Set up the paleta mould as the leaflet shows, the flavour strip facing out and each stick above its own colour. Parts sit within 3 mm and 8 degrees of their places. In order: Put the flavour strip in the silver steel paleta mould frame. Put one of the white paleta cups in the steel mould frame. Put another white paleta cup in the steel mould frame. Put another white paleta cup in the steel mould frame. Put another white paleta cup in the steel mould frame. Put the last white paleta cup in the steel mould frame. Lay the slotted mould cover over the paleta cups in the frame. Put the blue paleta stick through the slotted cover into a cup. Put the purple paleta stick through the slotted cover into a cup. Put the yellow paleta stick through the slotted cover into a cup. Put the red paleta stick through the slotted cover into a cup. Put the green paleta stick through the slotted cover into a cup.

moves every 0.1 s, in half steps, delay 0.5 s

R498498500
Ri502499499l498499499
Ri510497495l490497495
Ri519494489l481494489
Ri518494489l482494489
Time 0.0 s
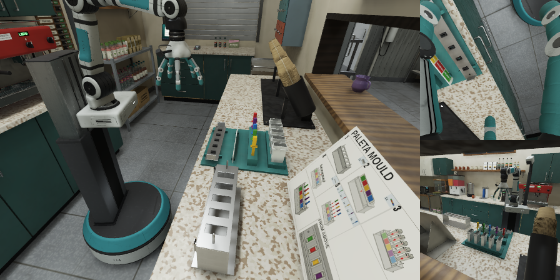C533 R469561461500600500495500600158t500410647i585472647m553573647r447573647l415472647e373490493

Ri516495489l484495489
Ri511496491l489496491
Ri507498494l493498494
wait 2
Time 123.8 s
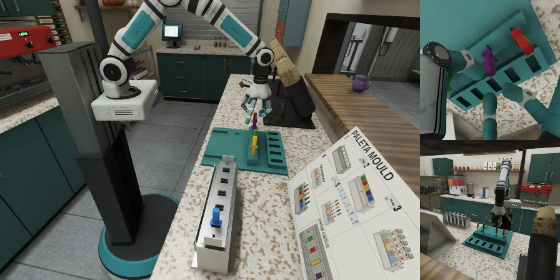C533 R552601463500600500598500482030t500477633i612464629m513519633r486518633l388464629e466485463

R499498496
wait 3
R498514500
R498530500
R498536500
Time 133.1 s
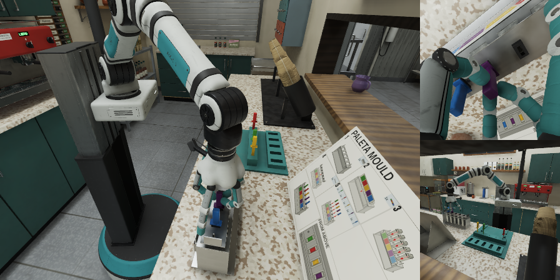C533 R507601337500600504599501483015t500485633i589471645m509513632r491512633l411471645e449496408

Ri502500499m501501500r499501500l498499499
Ri512496494l488496493
Rt500499501i513496492m500500501l484495491
Ri515495490m500500501l484495490
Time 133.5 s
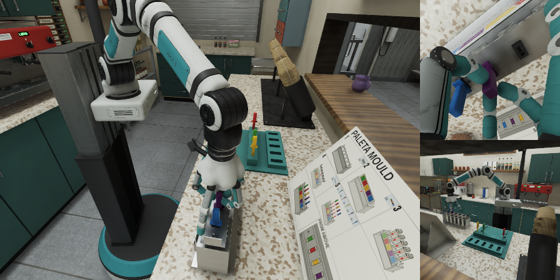C533 R507601337500600504599501483018t500483632i589471645m510514632r490513632l411471645e449496408

Ri511496492l488496491
R498494502t500498500i510497492m501501500r499502500
R498476502t500496500m503503500r498504500l496498496
R499456506i503499497l496499496
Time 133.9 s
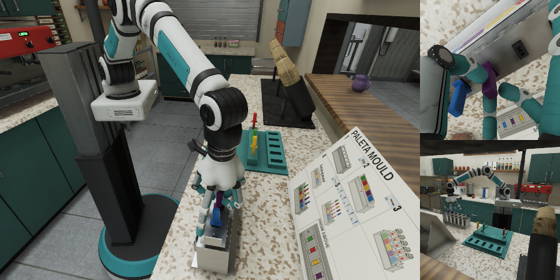C533 R507601337500600504599501483021t500482632i599468640m511515632r489515632l401468640e449496408

R508440524i503499497
R518438546498500500500
R528464572i503499497l498499498
R535494589
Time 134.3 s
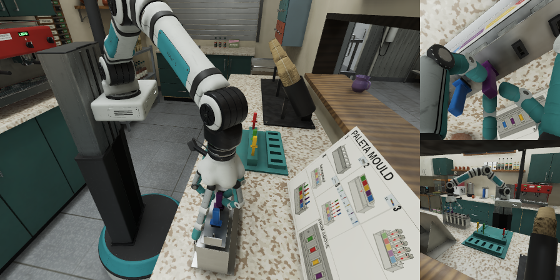C533 R507599337500600504599501483024t500480633i610464632m512516632r488516632l391465633e449495408

R538506594
R540508594500500500500l496499496
R540508594
R538506594500502500500
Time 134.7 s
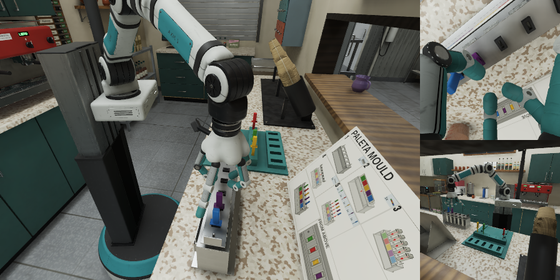C533 R511588347500600503599501483029t500478633i611464631m513518633r487518632l391465632e448488415

R538506594l498499498
R538508594498500500500
R538508594
R538508594l496499496
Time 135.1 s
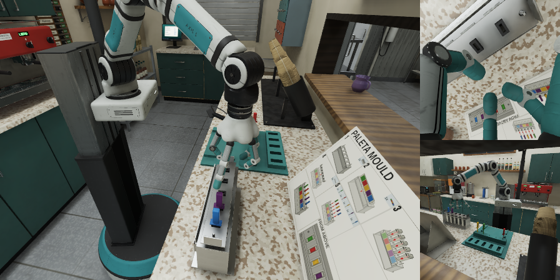C533 R521591367499600502599501483029t500477633i611464631m514518633r487518632l390465632e450483425

R540508594
R540508594
R539508592
R537508588500500500500
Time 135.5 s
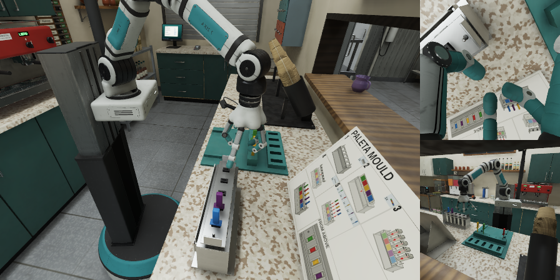C533 R530593388499600501598501482029t500477633i611464631m514518633r487518632l391464632e453481434

R532514575
R523524557500500498500
R511526530
R502522511
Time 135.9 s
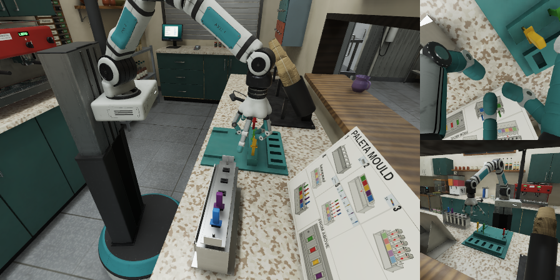C533 R539595409499600501598501482029t500477633i611464631m514518633r487518632l390465632e458481441

R498512500
hold
hold
hold
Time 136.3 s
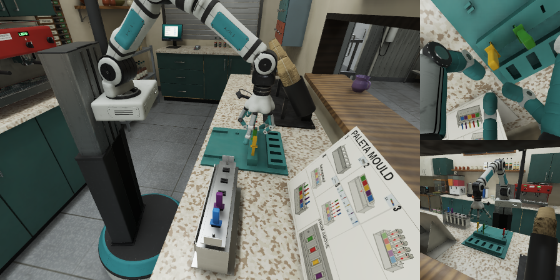C533 R545600422499600500598500482029t500477633i611464631m514518633r487518632l390465632e462483446

hold
hold
R498500498
hold
R496498497
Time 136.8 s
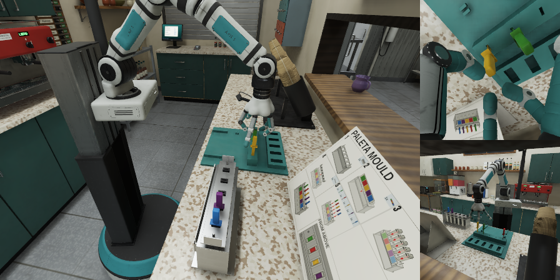C533 R545601422500600500598500482029t500477633i611464631m514518633r487518632l390465632e462484446

hold
R498498500
R498500500
R498514502
R498528502498500500500
R500534502
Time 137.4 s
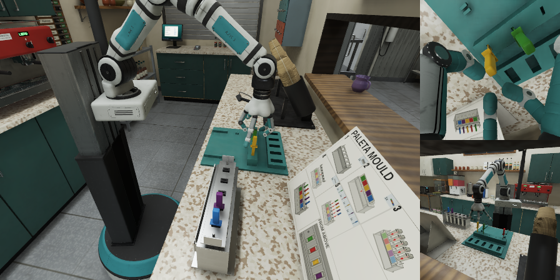C533 R545601421500600500598500482029t500477633i611464631m514518633r487518632l390465632e462484445

R500534502
R498526500
R496516499
R496508499
hold
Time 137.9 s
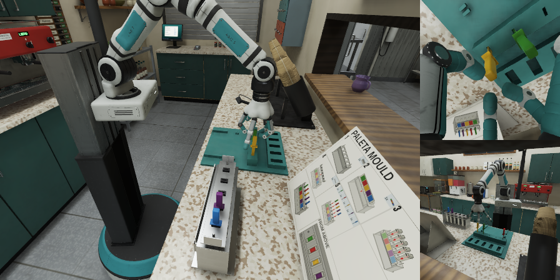C533 R545606421500600500598500482029t500477633i611464631m514518633r487518632l390465632e465486445

hold
Rt500502500i502499498m499499500r501499500l497499497
Rt500505500m497496500r502496500
Rt500505500
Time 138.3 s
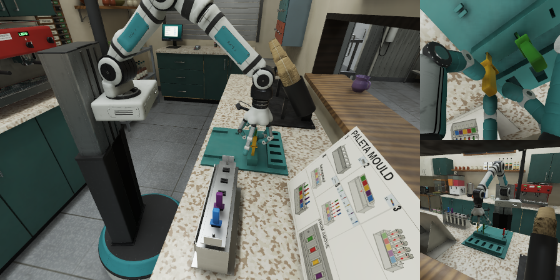C533 R545611422500600499598500482029t500477633i611464631m514518633r487518632l390465632e466488445

Rt500505500m497496500r503496500
Rt500505500m497496500r503496500
Rt500505500m497496500r503496500
Rt500500499m498498500r503496500
Rt500506495i499500501m496495495r503496496l498499498
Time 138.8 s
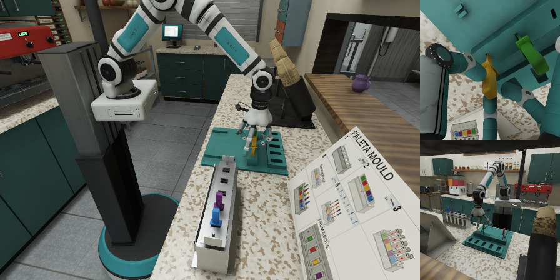C533 R545611422500600499598500482022t500482633i612464630m512516633r488516632l390465632e466488445

Rt500512490i497501503m493491491r506491491l501500501
Rt500517485i494502506m491488487r509488487l504501503
Rt500516487i492503506m492488489r508489489l506502505
Ri493502505l506502505
Ri494502505l506502505
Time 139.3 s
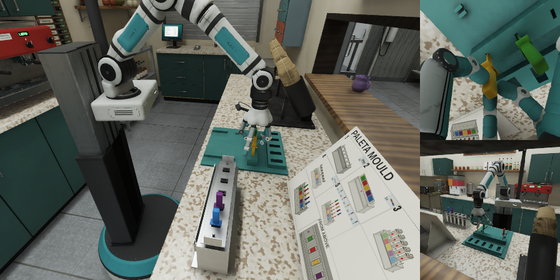C533 R545611422500600499598500482015t500484633i612463630m509513634r491512634l390465632e466488445

Ri494502504
Ri494502504r508488489
R498494500
R498478500i495502503
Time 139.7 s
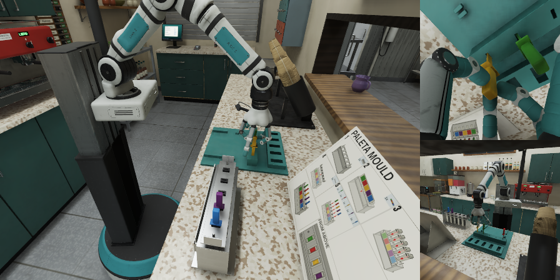C533 R545611422500600499598500482013t500486632i605466636m509512632r491512632l395466636e466488445

R498456500
R498430500
R497410495i497501501
R484414473
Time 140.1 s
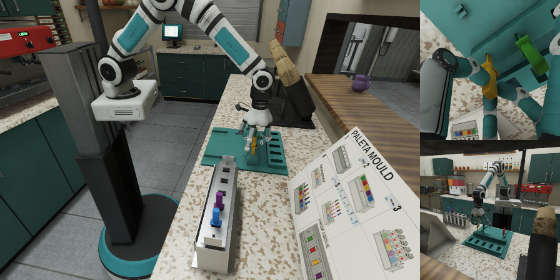C533 R545611422500600499598500482013t500486632i598468641m509512632r491512632l400467640e466488445

R472430448i497501501
R464452427
R458470415
R455478411502500502500
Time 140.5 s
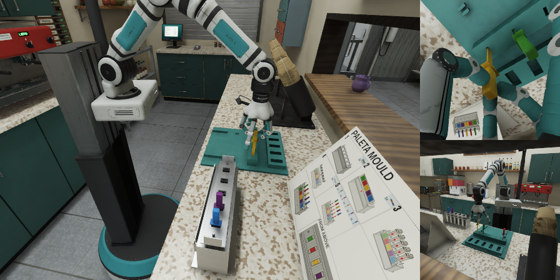C533 R545600421500600499598500482013t500486632i594470643m509512632r491512632l400467640e460482446

R455478411
R455476411
R455476411
R454476413500502500500
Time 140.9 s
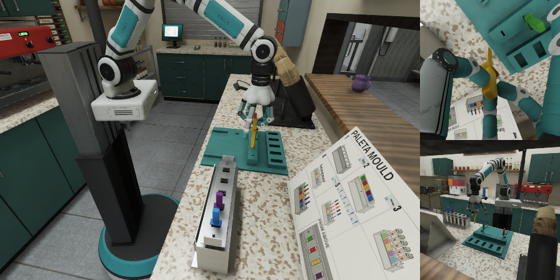C533 R539586409500600500598500482013t500486632i591471644m509512632r491512632l400467640e453478442

R454478413
R455478411
R454478413
R454476413
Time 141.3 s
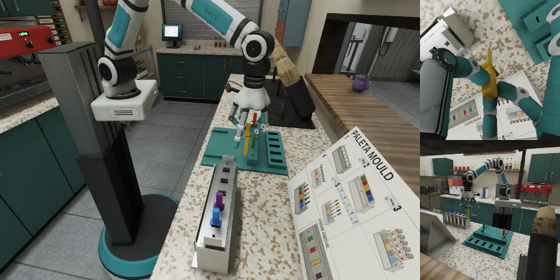C533 R529582389499600501598501482013t500486632i590471644m509512632r491512632l400467640e449478436

R456480417500500502500
R461490430
R471504446
R483512469
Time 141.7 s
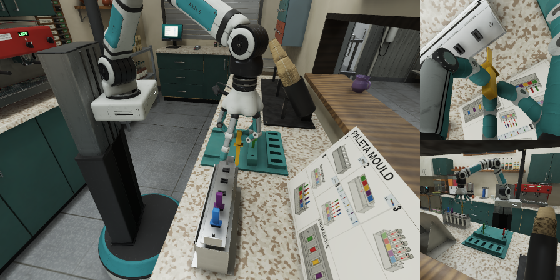C533 R519577369500600501598501482013t500486632i590471644m509512632r491512632l400467640e445479428

R492518490
R498512502
hold
hold
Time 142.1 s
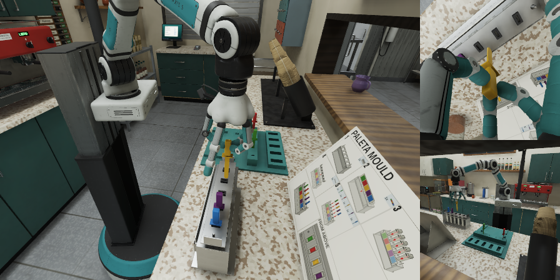C533 R511574352499600502598501482013t500486632i590471644m509512632r491512632l400467640e444482421

hold
hold
Ri499500501m493487489
R497496504
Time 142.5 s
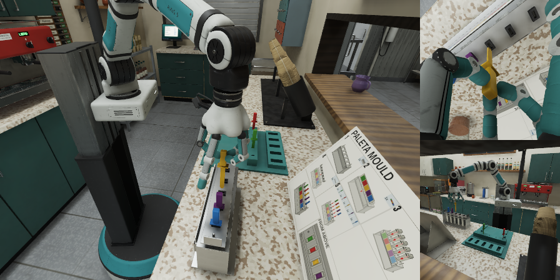C533 R509577349499600501598502482013t500486632i590471644m509512632r491512632l400467640e445483420

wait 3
R495506503500498498500
R493514503499496496500
R495518503
R497518504
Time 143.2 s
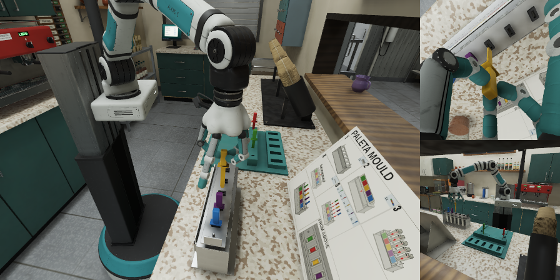C533 R509577349499600501598502482013t500486632i590471645m509512632r491512632l400467640e445483420

R498520502
R498516502
R498508502
hold
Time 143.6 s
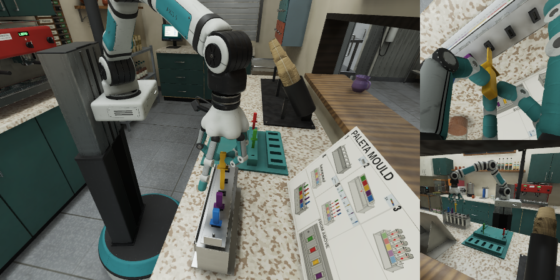C533 R509580350500600501599500483013t500486632i589471645m509512632r491512632l400467640e444482420

hold
R498514502
R498530502
R498546502
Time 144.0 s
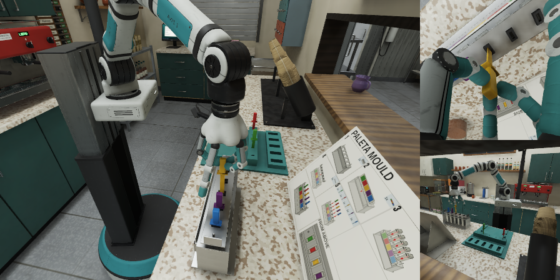C533 R509584350500600501599500483013t500486632i589471645m509512632r491512632l400467640e445483419

R498552502
R498548502500502500500
R498536502
R498524502500500500500
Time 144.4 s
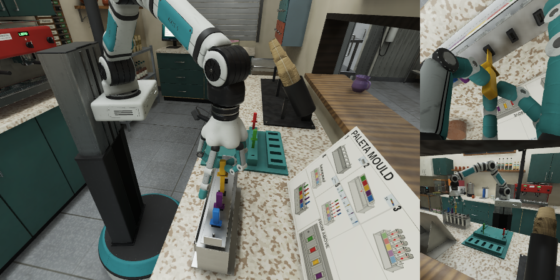C533 R509588350500600501599500483013t500486632i589471645m509512632r491512632l400467640e446484418

R495516503t500512491m495490493r506490492
R498506502t500504497m498496498r502496497
R498500502t500499500m500501500r500501500
hold
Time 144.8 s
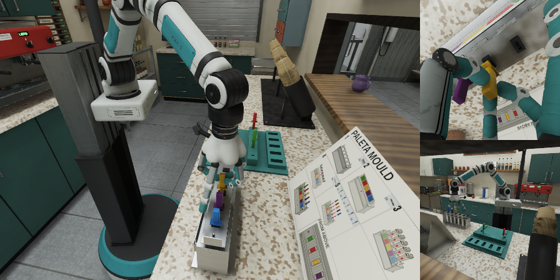C533 R509598349500600501598500482013t500486632i589471645m509512632r491512632l400467640e448488416

Rt500499500m500501500r499501500
Rm501501499
Rt500498499m501501499r499501499
Rm502501499r499502499
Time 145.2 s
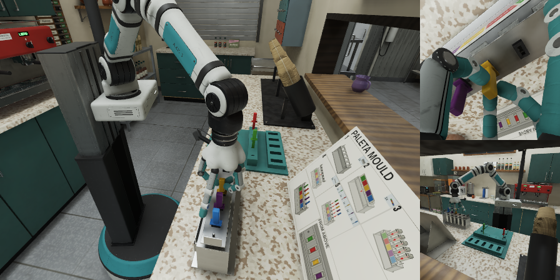C533 R509601349500600501598500483015t500485632i589471645m509512633r491512632l400467640e449489415

Rm501501500r499501500
Rt500499500i510497495l495498496
Rt500499501i513496492l491497493
Ri512496492l491497492
Ri510497493m500500501
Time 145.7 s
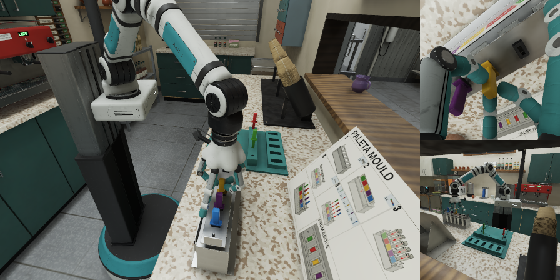C533 R509601349500600501598500483019t500483632i589471645m510514632r490514632l400467640e449489415

R498494502t500498500i511496491m501502501r499502501l495498495
R498474502t500496500i508497493m502504501r497504501
R499454506
R507440530i503499498l498500499
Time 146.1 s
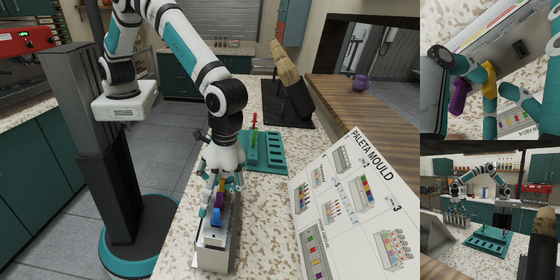C533 R509601349500600501598500483021t500482632i599468640m511515632r489515632l394466635e449489415

R517440556
R525464579i504499496
R530492597
R535504604
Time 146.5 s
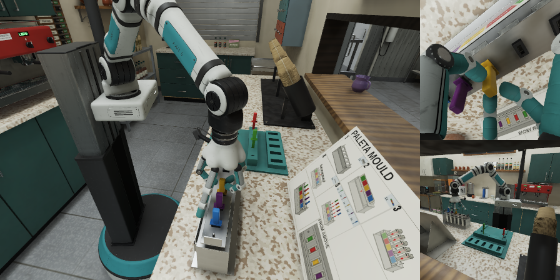C533 R509597349500600501598500483027t500479633i609464633m512517633r488517633l389464630e448487416

R535504602
R533506601
R533506601
R533504603
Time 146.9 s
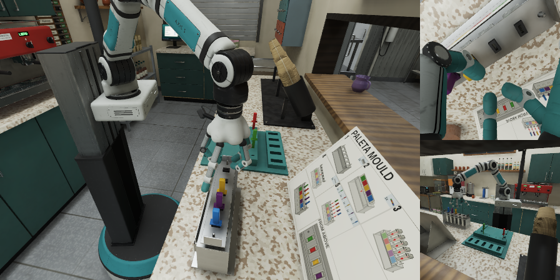C533 R514588363500600501598500483030t500477633i612464630m513519633r486519633l387464629e447480426

R533504603
R533506601
R535506600
R533506601
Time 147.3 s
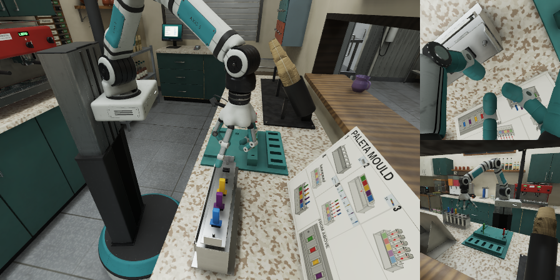C533 R522590386500600500598500483030t500477633i613463629m513519633r486519633l387464629e448477436

R533506601
R533504601500500498500
R533504599
R533506599
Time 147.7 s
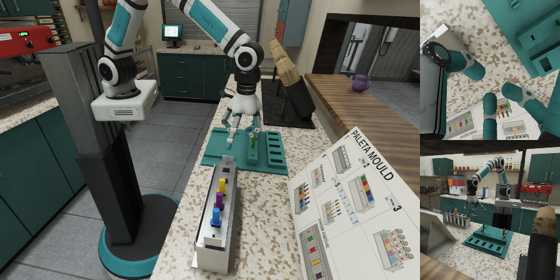C533 R530591408500600500598500483030t500477633i613463629m513519633r486519633l387464629e451476444

R533506599
R533506601500500500500
R535504602
R533506599
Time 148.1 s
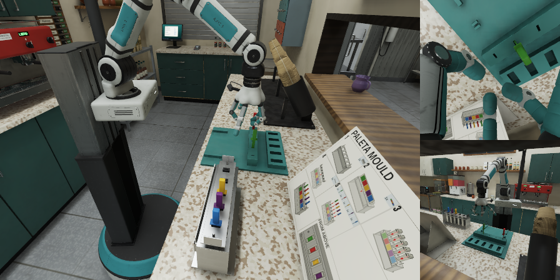C533 R538593431500600500598500482030t500477633i613463629m513519633r486519633l387464629e454477452

R532506595
R527512580
R520520562
R510524534
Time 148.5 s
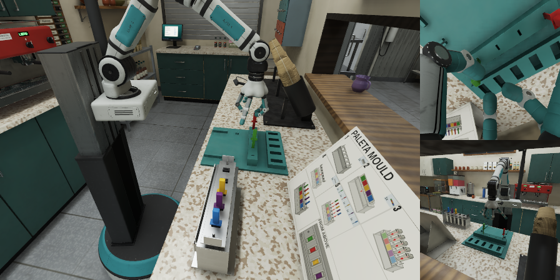C533 R546595454500600499598500482030t500477633i613463629m513519633r486519633l387464629e460480460

R504522511
R500514500
hold
hold
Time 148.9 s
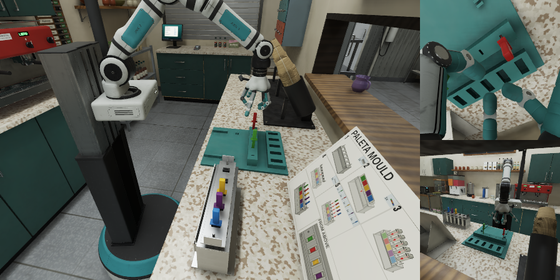C533 R554597474500600499598500482030t500477633i613463629m513519633r486519633l387464629e466485468

hold
hold
hold
R497498493
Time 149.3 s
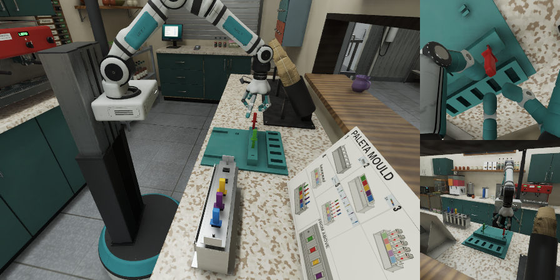C533 R555601477500600500598500482030t500477633i613463629m513519633r486519633l387464629e467487468

hold
R499498496
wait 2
R498512500
R500528500
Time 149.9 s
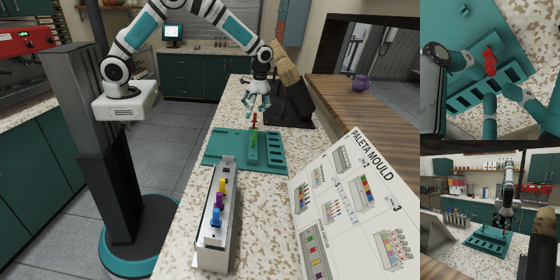C533 R555601476500600500598500482030t500477633i613463629m513519633r486519633l387464629e467487468

R500536500
R500536500
R498526500
R496518497
hold
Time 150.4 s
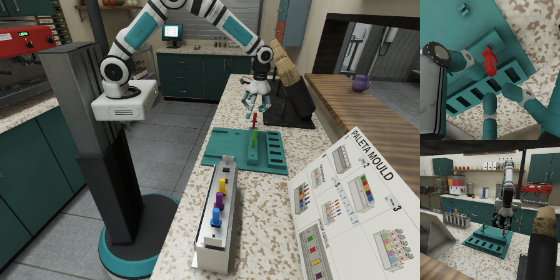C533 R555604477500600500598500482030t500477633i613463629m513519633r486519633l387464629e469488468

hold
R498498498500502500500t500502500m499498499r501498499
Rt500505500m497495499r503495499
hold
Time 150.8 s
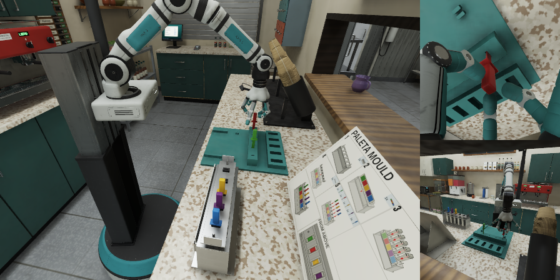C533 R555611477500600500598500482030t500477633i613463629m513519633r486519633l387464629e471491469

Rt500505500m497496500r503496500
Rt500505500m497496500r503496500
Rt500505500m497496500r503496500
Rt500499500m500499500r502498500
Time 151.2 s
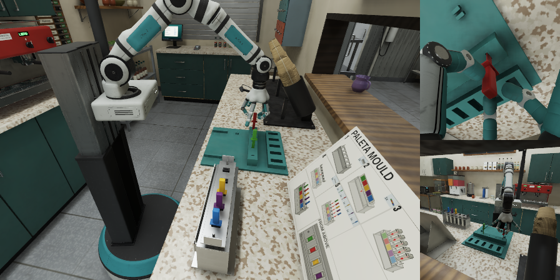C533 R555612477500600500598500482028t500479633i613463629m513518633r487518633l387464629e471491469

Rt500506495i497501502m497495496r504496496l502500501
Rt500512489i495502505m493491491r507491491l504501504
Rt500517486i494502505m490488488r509488488l506502505
Ri494502505m491488489l506502505
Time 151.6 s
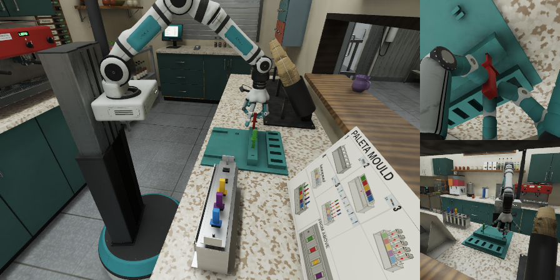C533 R555612477500600500598500482016t500485633i613463629m509513633r490513633l387464629e471491469

Ri494502505l506502505
Ri494502505l506502505
Ri494502504l506502504
Ri494502504l506502504
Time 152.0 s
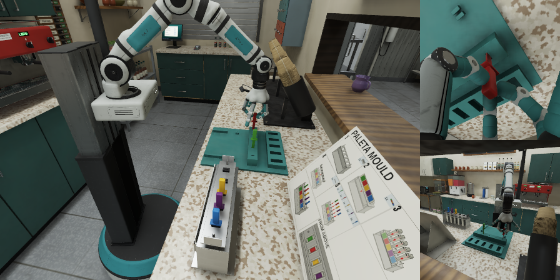C533 R555612477500600500598500482013t500486632i610464632m508512632r491512632l390464631e471491469

R498494498i493502504l506502504
R498476498i493502504l507502504
R498452498i493502504
R498422498
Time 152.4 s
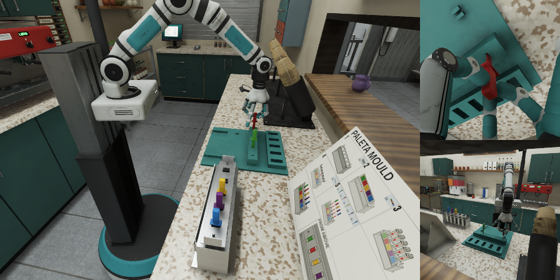C533 R555612477500600500598500482013t500486632i603467638m508512632r491512632l397467637e471491469

R495404493t500515488i496501502m492487489l503501501
R487406469
R478422441i498501501l503501501
R468450417
